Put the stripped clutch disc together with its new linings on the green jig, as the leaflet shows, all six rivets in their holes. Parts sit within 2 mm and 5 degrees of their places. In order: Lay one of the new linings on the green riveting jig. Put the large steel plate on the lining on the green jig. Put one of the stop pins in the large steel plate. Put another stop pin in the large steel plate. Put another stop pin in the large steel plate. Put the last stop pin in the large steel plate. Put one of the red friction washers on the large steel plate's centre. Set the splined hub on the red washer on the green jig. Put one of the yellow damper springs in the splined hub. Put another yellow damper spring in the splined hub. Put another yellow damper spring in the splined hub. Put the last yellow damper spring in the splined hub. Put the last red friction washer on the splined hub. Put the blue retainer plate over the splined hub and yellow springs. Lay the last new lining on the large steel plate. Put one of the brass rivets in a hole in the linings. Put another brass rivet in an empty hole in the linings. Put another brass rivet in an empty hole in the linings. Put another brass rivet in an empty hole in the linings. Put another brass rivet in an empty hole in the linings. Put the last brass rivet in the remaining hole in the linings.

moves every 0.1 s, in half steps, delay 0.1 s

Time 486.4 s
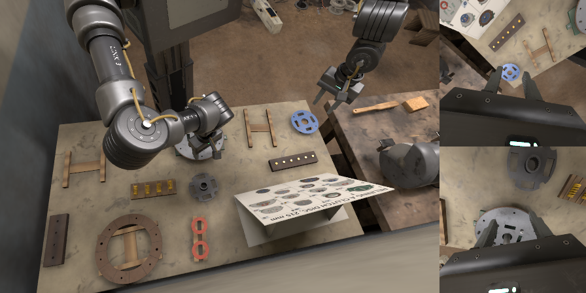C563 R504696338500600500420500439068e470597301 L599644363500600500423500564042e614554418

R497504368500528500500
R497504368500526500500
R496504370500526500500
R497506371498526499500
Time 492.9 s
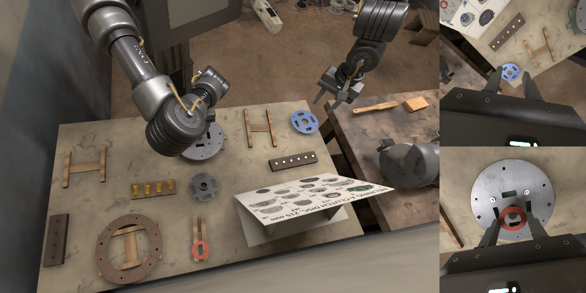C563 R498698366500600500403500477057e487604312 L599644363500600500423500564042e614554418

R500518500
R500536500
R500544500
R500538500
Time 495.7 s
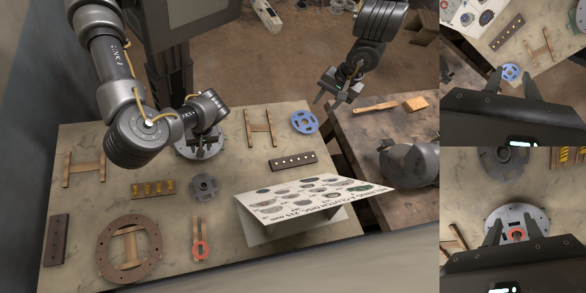C563 R502696341500600500402500480047e471597301 L599644363500600500423500563042e614554419

R517520389500504500500
R513528403500504500500
R509538422
R506544450498502499500
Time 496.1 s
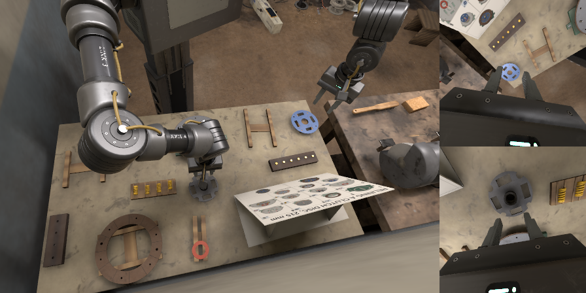C563 R505701320499600500402499483047e461596298 L599644363500600500423500563042e614554419

R504540474
R502524492
hold
hold
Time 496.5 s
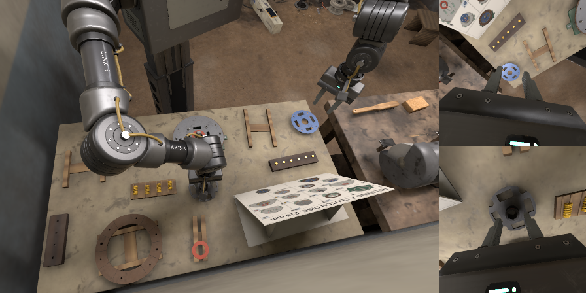C563 R505707315500600500401500483047e460600298 L599644363500600500423500563042e614554419

hold
hold
R499514497500502500500
R500526496e509512505
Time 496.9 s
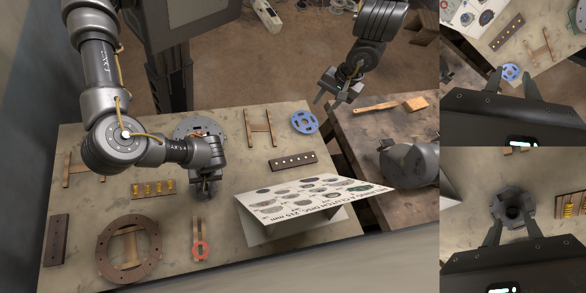C563 R505707315500600500401500483047e460600298 L599644363500600500423500563042e614554419

R501532498
R502526501
R499520502
R500512500
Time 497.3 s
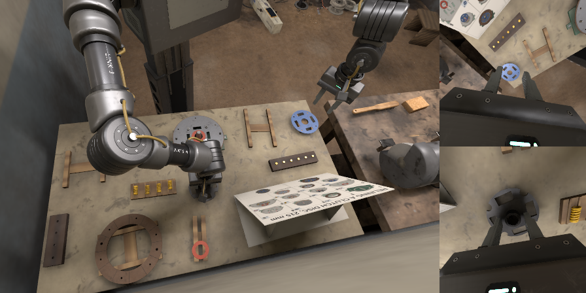C563 R506713314500600500401500484047e461604299 L599644363500600500423500564042e614554419

hold
R500502500500502500500
hold
R500500500500500500460
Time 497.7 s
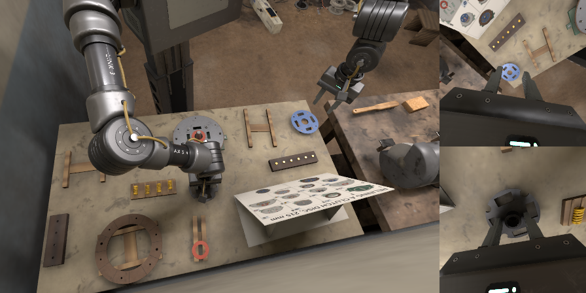C563 R506714314500600500401500485047e462605300 L599644363500600500423500564042e614554419

R500500500500500500460
R500500500500500500460
hold
R500500500500500500467
hold
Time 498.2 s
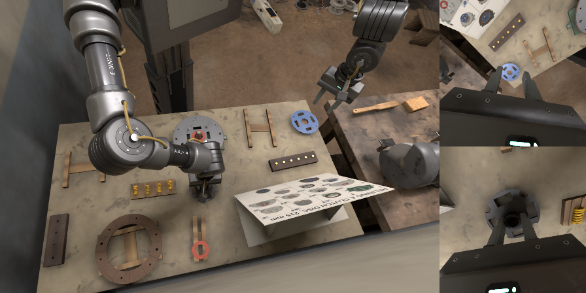C563 R505715314500600500401500485033e462605300 L599644363500600500423500564042e614554419

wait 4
R500490500
R500476500
R500454500
R500436504
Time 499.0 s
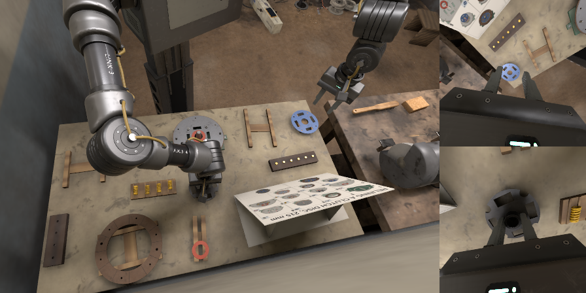C563 R505712314500600500401500485032e461604299 L599644363500600500423500563042e614554419

R498414515500502500500
R496406535500504500500
R491422567500506500500e508450495
R487450597500508500500
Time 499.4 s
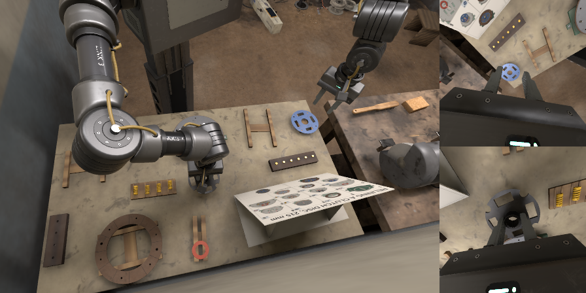C563 R505695319500600500401500487032e459594297 L599644363500600500423500563042e614554419

R484474614502508501500
R484486621502508501500
R483494623502508501500
R484498618500508500500
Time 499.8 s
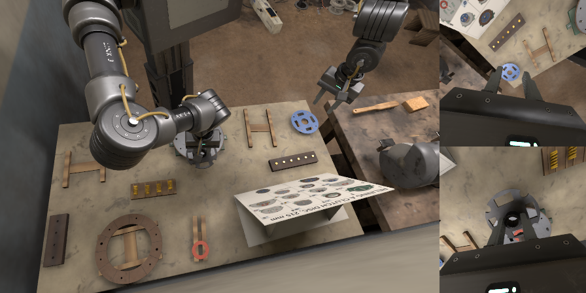C563 R502690341500600500400500493032e466592299 L599644363500600500423500563042e614554418

R484502609500508500500e586522544
R486504594500508500500
R490510568
R492516544
